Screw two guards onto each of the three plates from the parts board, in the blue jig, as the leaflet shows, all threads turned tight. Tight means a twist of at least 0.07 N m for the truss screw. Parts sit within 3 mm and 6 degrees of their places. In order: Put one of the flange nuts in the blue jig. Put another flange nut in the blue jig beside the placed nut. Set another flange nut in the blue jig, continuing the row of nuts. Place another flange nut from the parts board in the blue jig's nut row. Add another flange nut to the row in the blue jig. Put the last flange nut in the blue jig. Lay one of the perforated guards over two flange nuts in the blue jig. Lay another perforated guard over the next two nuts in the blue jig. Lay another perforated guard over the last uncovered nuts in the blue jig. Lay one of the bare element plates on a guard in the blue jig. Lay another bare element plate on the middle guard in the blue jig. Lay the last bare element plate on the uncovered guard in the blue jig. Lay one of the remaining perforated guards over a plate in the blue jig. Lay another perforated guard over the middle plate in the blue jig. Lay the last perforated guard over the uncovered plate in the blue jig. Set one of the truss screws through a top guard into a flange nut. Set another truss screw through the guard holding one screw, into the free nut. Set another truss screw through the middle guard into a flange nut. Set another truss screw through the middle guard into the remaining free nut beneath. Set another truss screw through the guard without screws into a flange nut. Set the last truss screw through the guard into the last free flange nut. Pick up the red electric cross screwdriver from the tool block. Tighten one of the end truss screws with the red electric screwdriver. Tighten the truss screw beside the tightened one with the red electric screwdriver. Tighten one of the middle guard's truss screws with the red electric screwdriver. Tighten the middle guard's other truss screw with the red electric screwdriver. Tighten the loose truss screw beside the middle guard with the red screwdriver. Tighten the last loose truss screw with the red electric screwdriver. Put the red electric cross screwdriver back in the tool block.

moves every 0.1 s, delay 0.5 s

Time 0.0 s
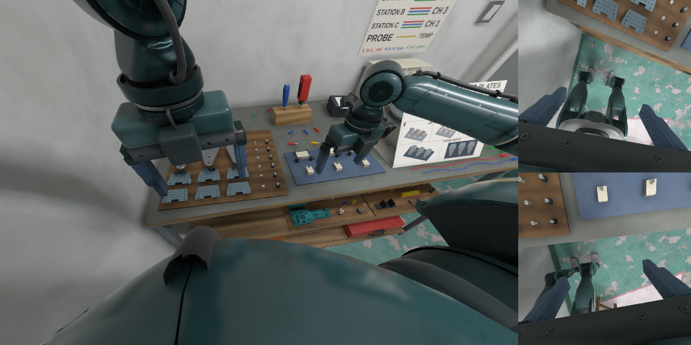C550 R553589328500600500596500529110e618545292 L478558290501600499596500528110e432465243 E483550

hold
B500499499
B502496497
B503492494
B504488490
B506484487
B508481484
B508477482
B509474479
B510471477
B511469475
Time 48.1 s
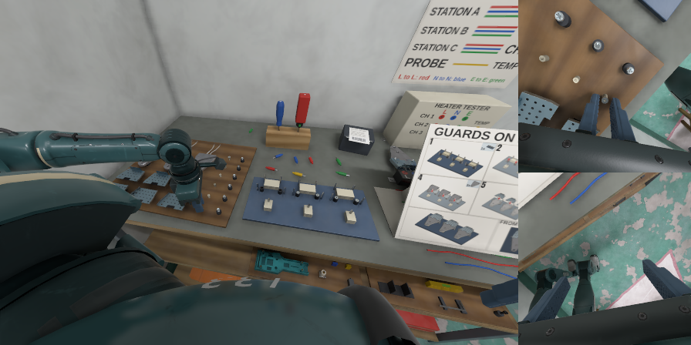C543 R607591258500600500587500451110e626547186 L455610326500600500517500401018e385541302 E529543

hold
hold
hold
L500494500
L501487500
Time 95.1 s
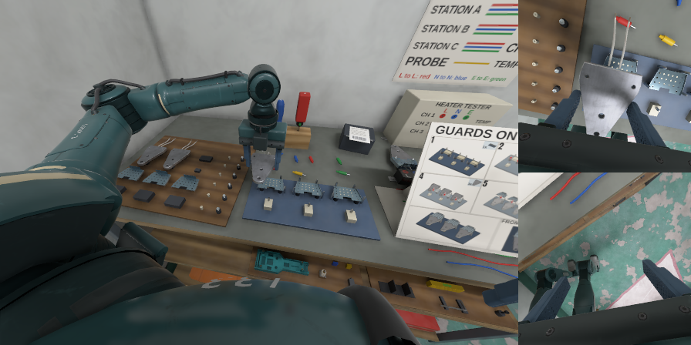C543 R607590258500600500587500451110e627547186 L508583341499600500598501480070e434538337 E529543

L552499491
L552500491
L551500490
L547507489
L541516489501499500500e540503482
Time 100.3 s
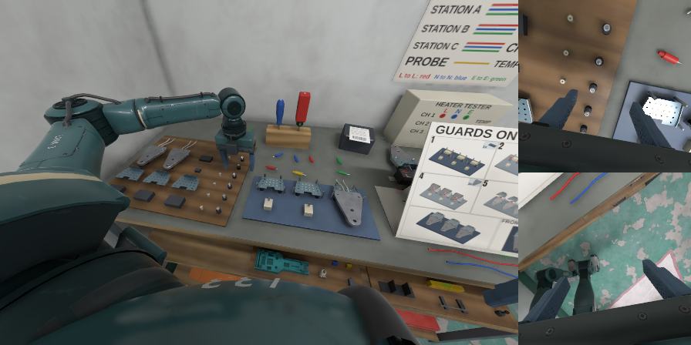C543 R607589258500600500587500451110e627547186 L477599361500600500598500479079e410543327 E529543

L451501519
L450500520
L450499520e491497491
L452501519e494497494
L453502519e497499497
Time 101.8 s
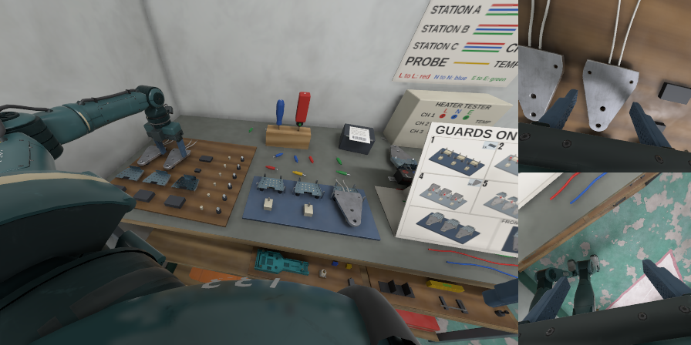C543 R607590258500600500587500451110e626547186 L418605385500600499597500477079e395543314 E529543

L501510500
L500508500
hold
hold
L500500500500500500479
hold
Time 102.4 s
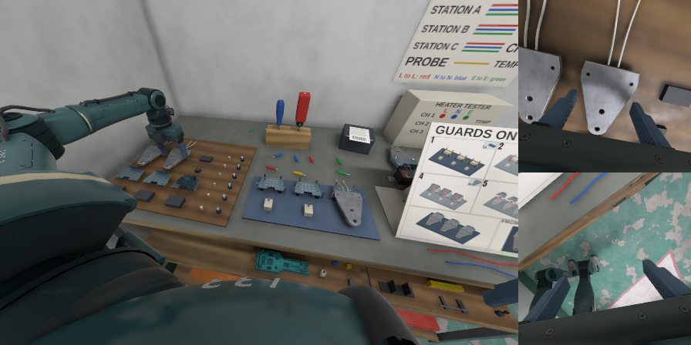C543 R607590258500600500587500451110e626547186 L418607385500600500597500478079e395543314 E529543

hold
hold
hold
hold
hold
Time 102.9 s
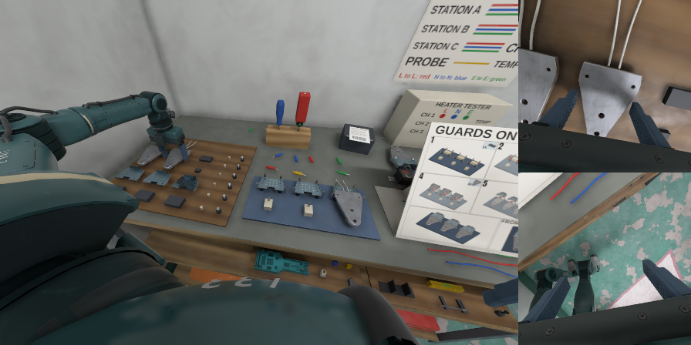C543 R607590258500600500587500451110e627547186 L418609385500600500597500478071e395544315 E529543

hold
L500500499
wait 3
L500489500
L500478500
L501469500
L503464499
L510461494
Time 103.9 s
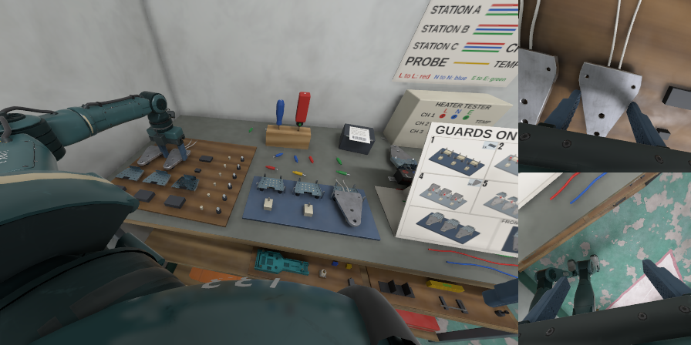C543 R607590258500600500587500451110e626547186 L418609385500600500597500478070e395544314 E529543

L519460488
L530470482
L539484477500499499500
L544494474
Re501500500 L545498473e501496501
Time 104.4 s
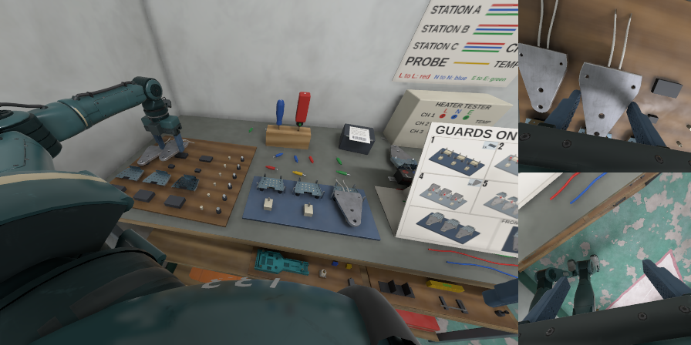C543 R607590258500600500587500451110e627547186 L419594385500600500597500478070e394541313 E529543

L545500473
L545500473
L545501473
L546500473500499499500
L546499473
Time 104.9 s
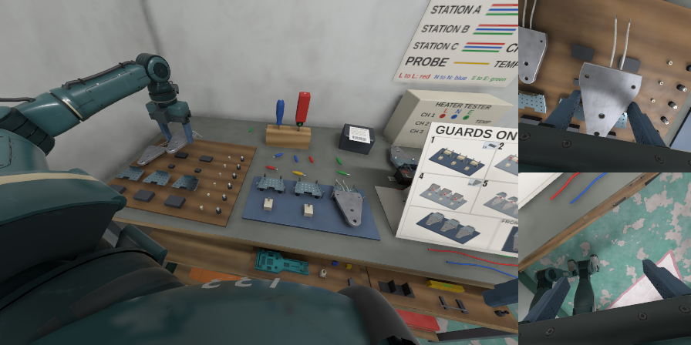C543 R607590258500600500587500451110e627547186 L438583373500600500598500478070e394539313 E529543

L546499474
L547500477
L548500479
L549500481e534494522
L550499483500499499500
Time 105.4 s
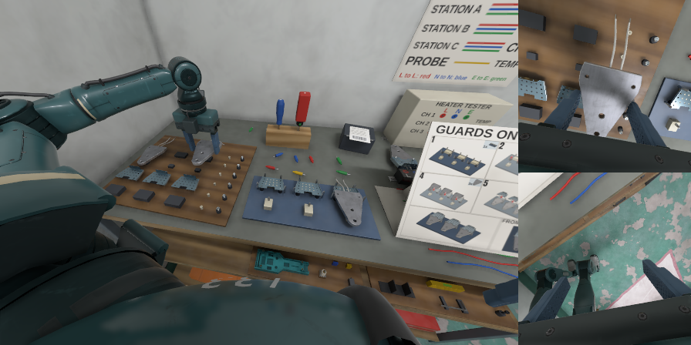C543 R607589258500600500587500451110e627547186 L462583358500600501598500479070e400539319 E529543

L550499486
L550500488
L551499489500500500500
L550499490
L550499491
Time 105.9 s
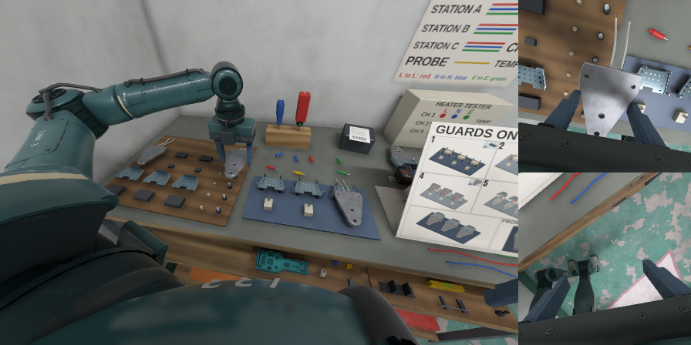C543 R607589258500600500587500451110e627547186 L489583345500600501598500480070e418537331 E529543

L550501491e548495504
L547508489501499499500
L540516488
L525527488
L512534489
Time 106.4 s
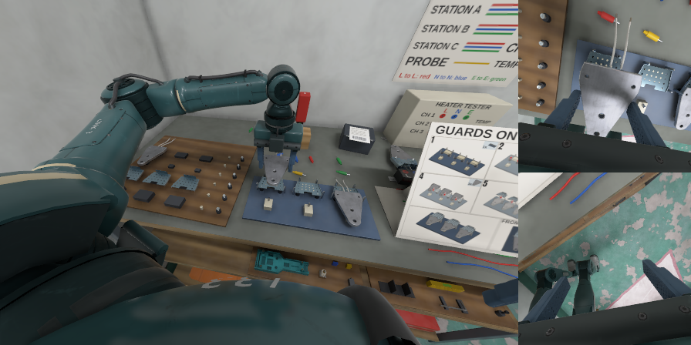C543 R607590258500600500587500451110e626547186 L517583339499600500598501480070e445537339 E529543

L503532491
L500524493
L499512496
L499503499
hold
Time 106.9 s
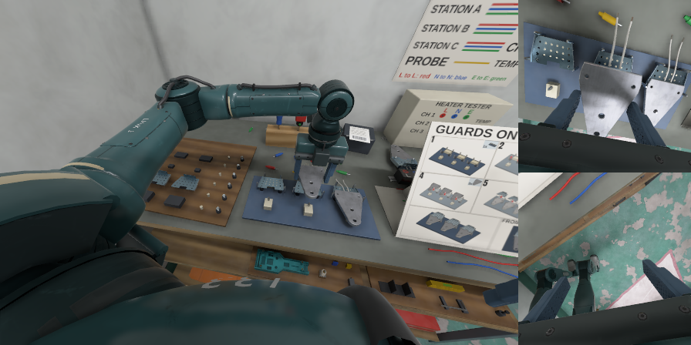C543 R607589258500600500587500451110e626547186 L537592332500600501598500481070e462540338 E529543

hold
L500501500
L500503500
L500508500
L500513501
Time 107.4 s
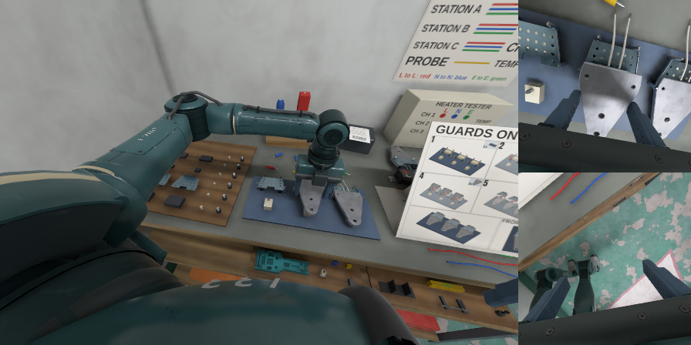C543 R607589258500600500587500451110e627547186 L537601330500600501598500481070e462544338 E529543

L500513500
L500509500
L500504500
hold
hold
L500501500500500500510
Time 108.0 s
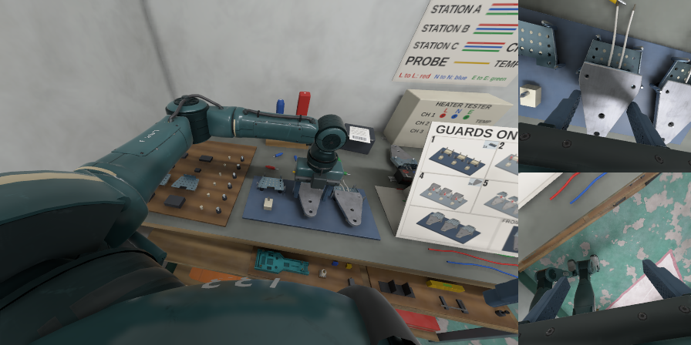C543 R607589258500600500587500451110e627547186 L537606330500600501598500482070e462547338 E529543

L500501500500500500509
hold
hold
L500495500e501495500
L500485500e499488501
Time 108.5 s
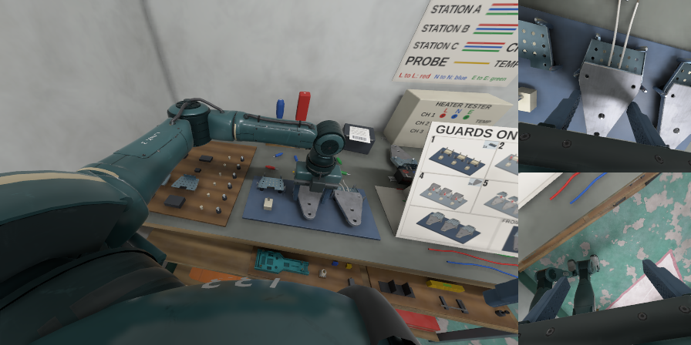C543 R607589258500600500587500451110e627547186 L537607330500600501598500482071e462547338 E529543

L494480502e494488501
Re500500500 L483482506
L471489512
L460496516e460496501
L454497519500501500500e453495498
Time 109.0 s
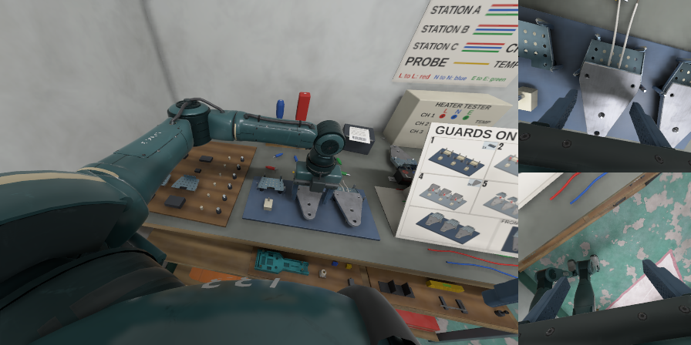C543 R607589258500600500587500451110e627547186 L537605330500600501598500481079e462545338 E529543

L451500519e453497495
L451501520
L451500520
L451500520
L452501520500501501500
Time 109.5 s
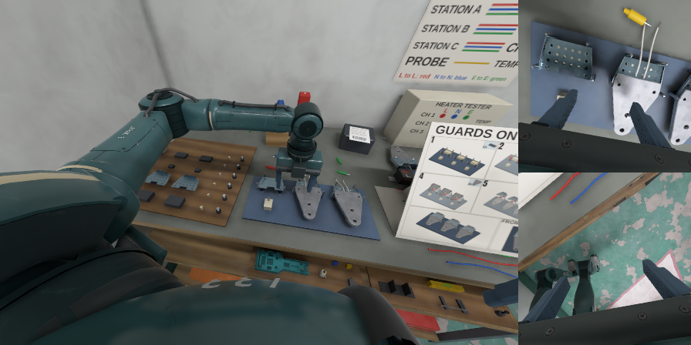C543 R607590258500600500587500451110e627547186 L517599338501600501598500481079e444543339 E529543

L452500520
L452500519
L451500519e468496480
L451500520
L452500520
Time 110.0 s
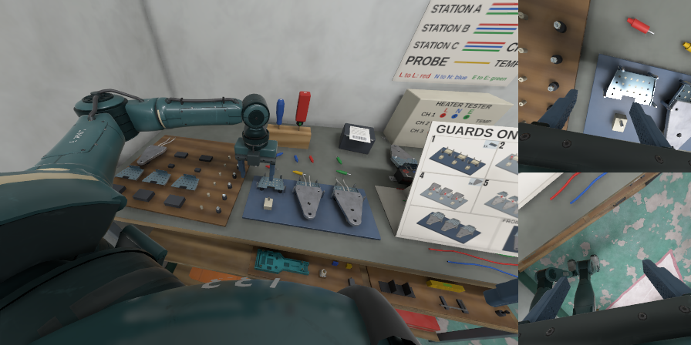C543 R607589258500600500587500451110e627547186 L493599349501600501598500480079e419542332 E529543

L451501520499500501500
L451500520
L452500519
L451500519
L450500520501501501500
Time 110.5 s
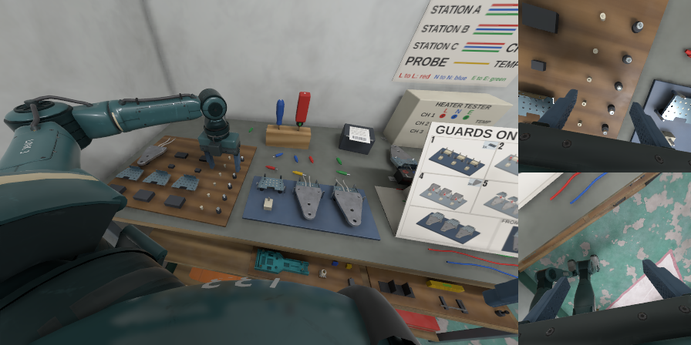C543 R607589258500600500587500451110e627547186 L466599360501600501598500480079e401542320 E529543

L451500520
L452500519
L451500519500500500500
L452500519
L452500519500500501500
